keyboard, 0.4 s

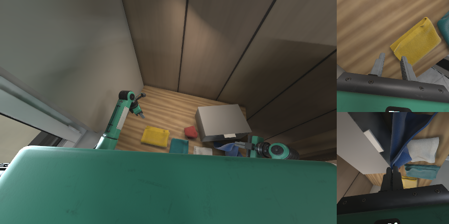R 404 655 186, -31 85 42, -24 36 -90, 2. L -196 724 427, 26 97 -4, 47 -16 -87, 36. Base. Head 3 58. Camera 1702, 0 85 53, 100 0 0

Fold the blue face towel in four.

R> a5 r45 w6 i11 e1 j7 x2
